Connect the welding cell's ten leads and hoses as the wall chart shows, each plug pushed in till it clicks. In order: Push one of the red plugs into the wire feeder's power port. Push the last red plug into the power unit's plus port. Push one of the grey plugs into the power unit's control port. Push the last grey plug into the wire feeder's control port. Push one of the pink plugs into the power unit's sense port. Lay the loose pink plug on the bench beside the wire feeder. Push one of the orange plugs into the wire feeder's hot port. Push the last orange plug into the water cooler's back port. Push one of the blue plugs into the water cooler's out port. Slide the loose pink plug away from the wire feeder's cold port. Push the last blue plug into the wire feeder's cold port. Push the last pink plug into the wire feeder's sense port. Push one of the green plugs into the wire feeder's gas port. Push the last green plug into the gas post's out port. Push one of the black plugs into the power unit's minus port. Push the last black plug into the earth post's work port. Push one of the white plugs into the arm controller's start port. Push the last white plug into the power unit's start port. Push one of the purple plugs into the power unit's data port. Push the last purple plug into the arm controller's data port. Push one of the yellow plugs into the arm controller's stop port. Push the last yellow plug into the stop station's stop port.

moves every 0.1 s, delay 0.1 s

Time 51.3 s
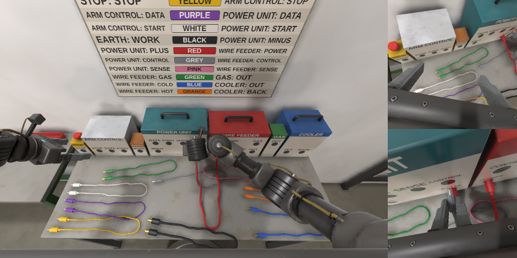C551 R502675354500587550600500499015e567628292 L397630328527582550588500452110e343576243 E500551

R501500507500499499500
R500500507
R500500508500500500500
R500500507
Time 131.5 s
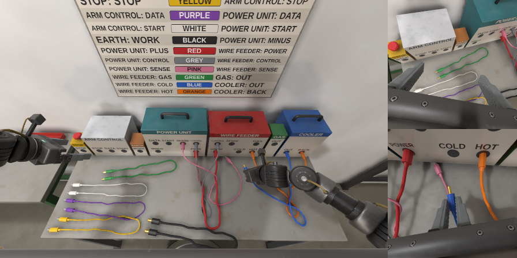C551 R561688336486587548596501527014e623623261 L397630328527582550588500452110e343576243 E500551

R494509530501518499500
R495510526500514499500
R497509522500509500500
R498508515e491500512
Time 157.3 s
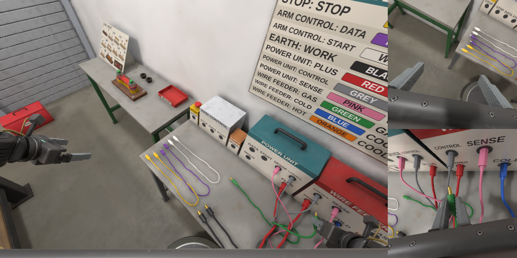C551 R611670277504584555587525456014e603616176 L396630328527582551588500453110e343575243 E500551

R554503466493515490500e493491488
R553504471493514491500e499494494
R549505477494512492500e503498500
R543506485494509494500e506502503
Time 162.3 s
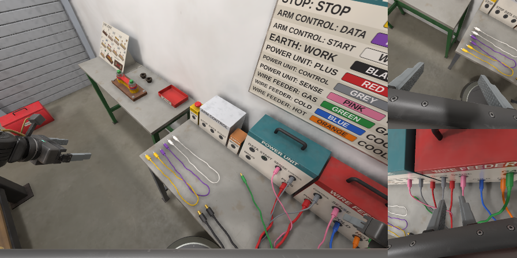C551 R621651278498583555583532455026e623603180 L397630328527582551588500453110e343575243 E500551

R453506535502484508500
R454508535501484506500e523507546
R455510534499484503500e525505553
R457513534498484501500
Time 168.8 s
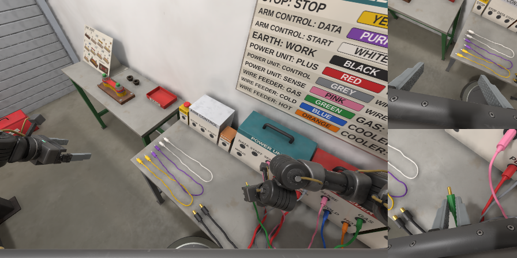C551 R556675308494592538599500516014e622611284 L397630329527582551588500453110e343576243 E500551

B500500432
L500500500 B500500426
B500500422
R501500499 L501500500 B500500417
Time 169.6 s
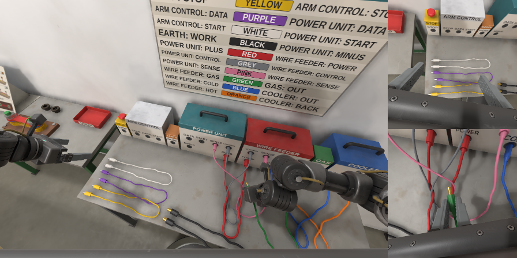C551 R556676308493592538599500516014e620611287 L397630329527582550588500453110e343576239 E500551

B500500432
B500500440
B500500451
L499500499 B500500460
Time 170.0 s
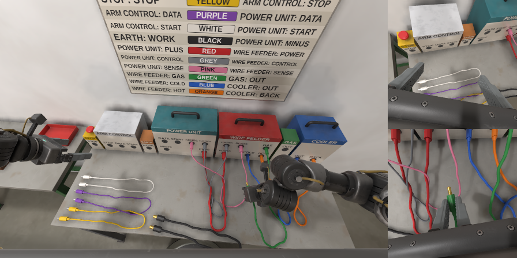C551 R556676308493592538599500516014e622611283 L397630329527582550588500453110e343576244 E500551

R499500500 B500500471
B500500483
R498499500 L498499499
R499499500
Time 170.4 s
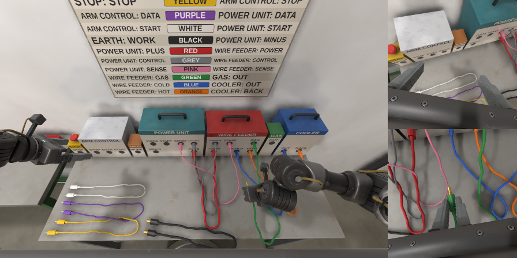C551 R556676308493592538599500516014e621611284 L397630329527582550588500453110e343576243 E500551

hold
hold
hold
R508499509e513489498
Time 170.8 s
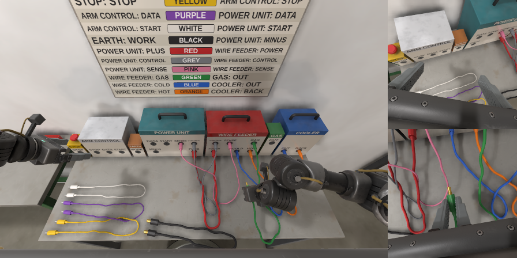C551 R556675308494592538599500516014e622611284 L397630328527582551588500453110e343575243 E500551

R517498519e524481493
R527496527500501500500e530478487
R534495530500503501500e529480482
R539494533501504501500e526482480
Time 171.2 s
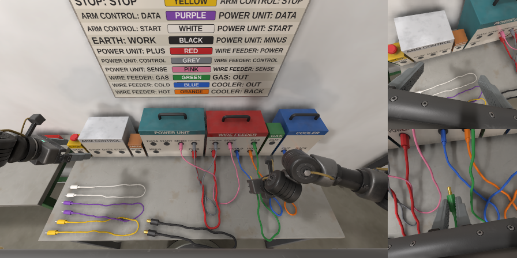C551 R564675316494592538599500515014e629605282 L397630328527582550588500453110e343575243 E500551

R541495535501504500500
R540496536501504500500
R538497538500505500500
R536499539500505500500
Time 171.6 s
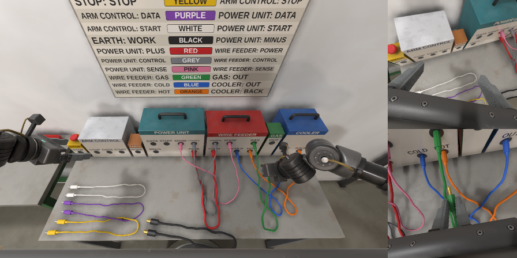C551 R580673331496592539600500509014e637598276 L396630328527582551588500453110e343575243 E500551

R534500539500505500500
R528501535
R521502531501503500500
R514504525
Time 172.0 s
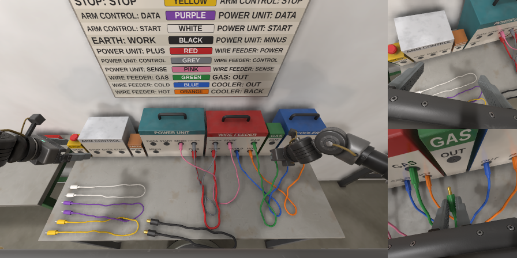C551 R592673346498592539600501504014e639595277 L396630328527582551588500453110e343575243 E500551

R509504520
R504503515
R502503512
hold
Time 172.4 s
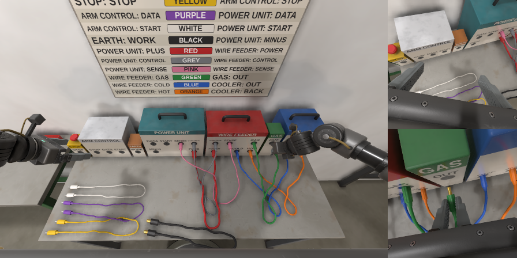C551 R596675355499592539600500502014e636596281 L396630328527582550588500453110e343575243 E500551

hold
R500500500
hold
hold
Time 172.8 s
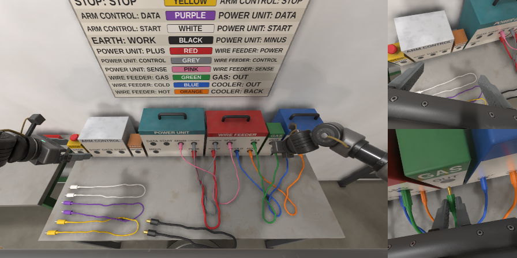C551 R596676355499592539600500502014e636596281 L396630328527582551588500453110e343575243 E500551

R500499502500501500500
R500499505
R500500507
R500500507500500499500
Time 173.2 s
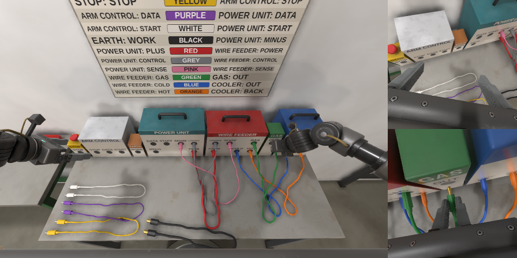C551 R596675357499592539600500501014e635596282 L396630328527582551588500453110e343575243 E500551

R500500508
R500500508
hold
hold
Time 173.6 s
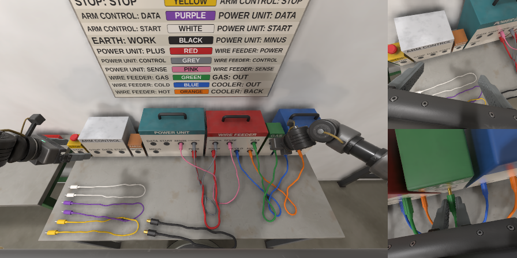C551 R596676360500592539600499501014e633596284 L396630329527582551588500453110e343575244 E500551

hold
R500500509
R500500515
R500500515e494497511
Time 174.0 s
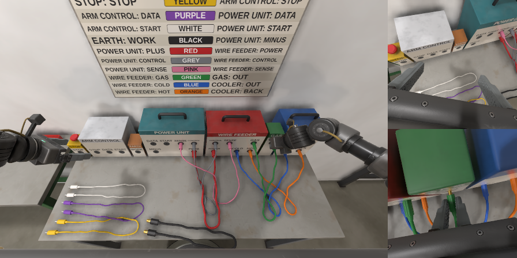C551 R596676362500592539600499501014e632597286 L396630329527582551588500453110e343575244 E500551

R500500513
hold
hold
hold
R500500504
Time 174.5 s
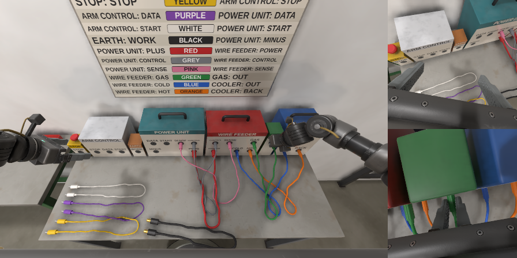C551 R596675363500592538600499501014e631596288 L397629329527582551588500453110e343575244 E500551

R500500501501501501516
R500500500
hold
hold
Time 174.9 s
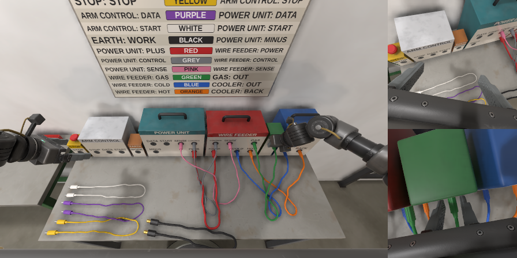C551 R596676362500592539600500500030e632596286 L396630328527582550588500453110e343575243 E500551

R501497497 L501499499
R501489492
R500480487500500500504
R493475481501498500500
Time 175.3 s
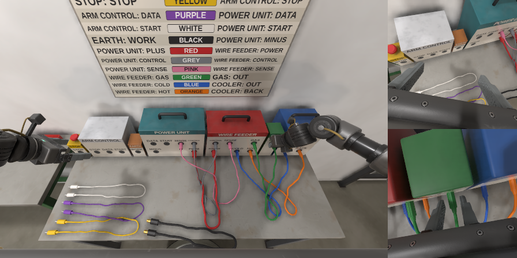C551 R596673360500592539600500500030e633595286 L397630329527582550588500453110e343575243 E500551

R484475477501496500500
R470481475500494500500
R459488475500492500500 L499500499
R451496476500490500500
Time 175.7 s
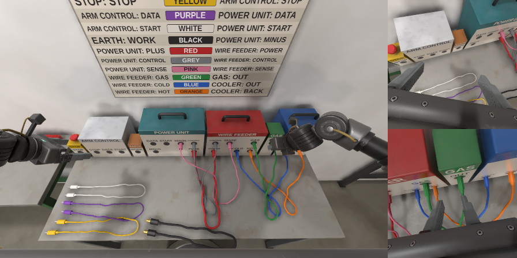C551 R585663350497592540600500509034e636592284 L397629329527582551588500453110e343575244 E500551

R450501478501490500500
R450504479501490500500
R451506479501489500500
R450507481501489500500e476515515
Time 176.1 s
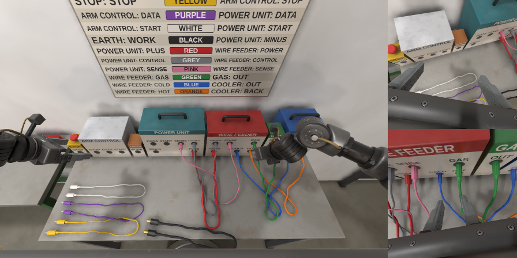C551 R565664340491591541597499523034e628599289 L397630328527582550588500453110e343575243 E500551

R450509481501489501500e474509518
R450509483501489501500e473508519
R450510482500489500500e469513518
R450510483500490501500e466517514
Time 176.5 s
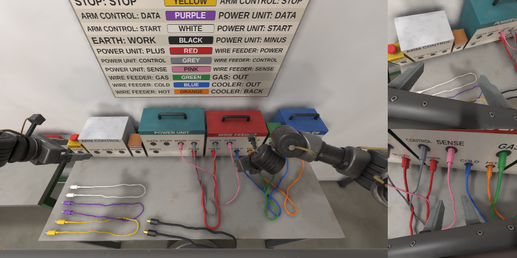C551 R547668334485590540593500536034e620602294 L397630328527582550588500453110e343575243 E500551

R450512482501490501500e465519510
R453512484501491501500
R455511485501491500500
R461510487501493500500
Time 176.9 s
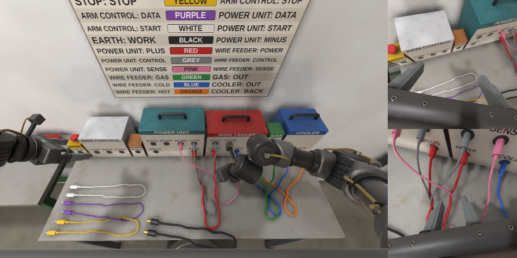C551 R526672327479590538587500549034e606609299 L397630328527582551588500453110e343575243 E500551

R470508490501495500500
R483505494500497501500
hold
hold
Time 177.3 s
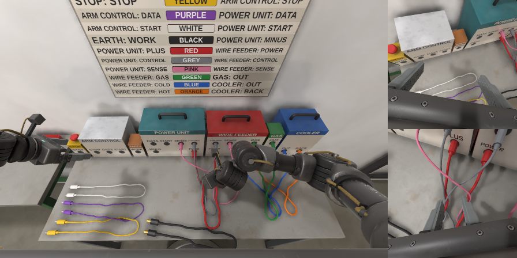C551 R516675323476590537584500555034e596614300 L397630328527582550588500453110e344575243 E500551

hold
hold
hold
B500500504
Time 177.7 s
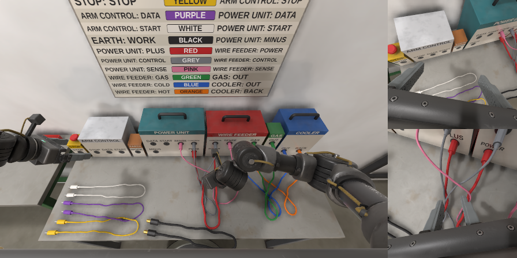C551 R516675323476589537584500555034e596615300 L397630328527582551588500453110e343575243 E500551

B500500517
B500500535
R499499500 L498500499 B500500552
L497500498 B500500563
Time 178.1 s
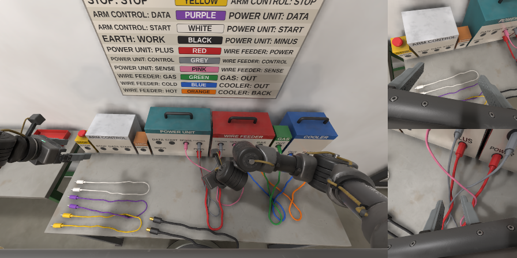C551 R515675323475589537584500555034e596615299 L396630328527582550588500453110e342575243 E500551

L497500498 B500500567
R499500499 B500500565
B500500557
B500500544
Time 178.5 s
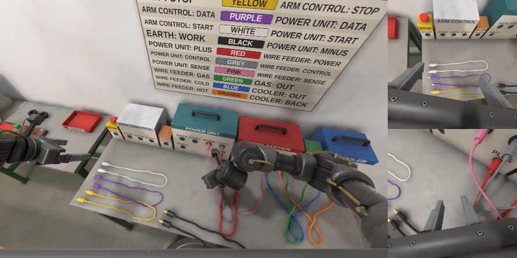C551 R516675323476589537584500555034e597615300 L396630328527582550588500453110e343575243 E500551

L502499501 B500500526
hold
R502500501 L502500502
hold
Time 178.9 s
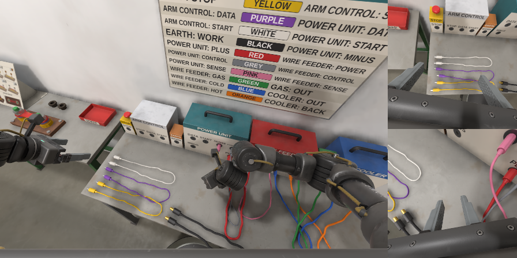C551 R516675323476590537584500555034e596615300 L396630328527582551588500453110e343575243 E500551

hold
hold
hold
hold
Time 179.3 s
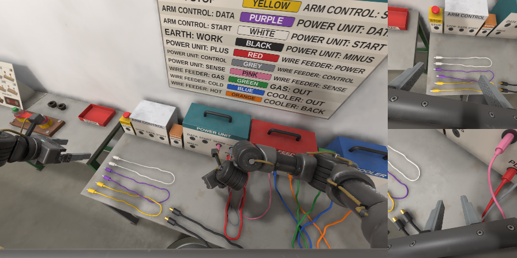C551 R516675323476589537584500555034e596615300 L396630329527582551588500453110e343575243 E500551

hold
hold
R492503491500496500500
R481506480501492501500
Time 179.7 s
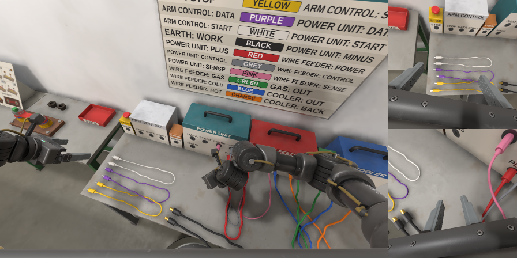C551 R515676322475589537583500556034e596615299 L396630328527582550588500453110e343575243 E500551

R470508469501488501500
R464509462502486501500
R461511458502483501500e482515491
R461513457501482502500e482513492
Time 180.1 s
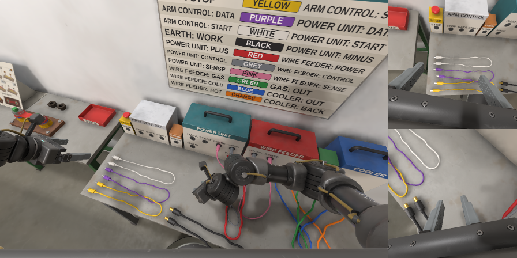C551 R503679310468589534572500569034e591620296 L396630328527582550588500453110e343575243 E500551

R461513457501482502500e481511494
R462514457501482502500
R466514462501484502500
R471514469501487502500
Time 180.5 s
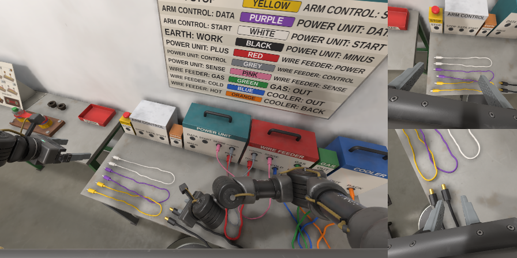C551 R487685292459587526553500585034e583625293 L396630328527582551588500453110e343575243 E500551

R479514477500491501500
R486513485500493501500
R493509492
hold
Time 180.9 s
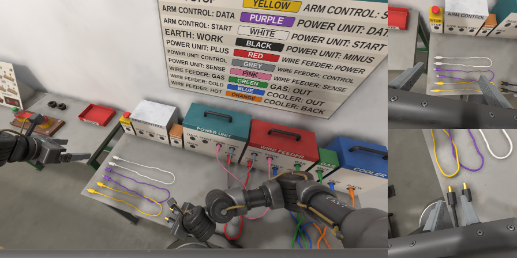C551 R479690284455587521541500591034e576628292 L396630328527582551588500453110e343575243 E500551

hold
hold
R496513501499502499500e491501500
R492526502498503497500
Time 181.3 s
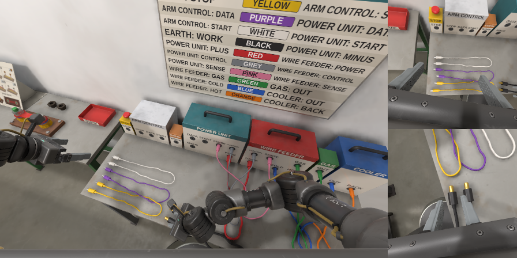C551 R479691283454587521541500591034e576628292 L396630328527582551588500453110e343575243 E500551

R493527501
R498520500500501499500
R500514500
R501511500
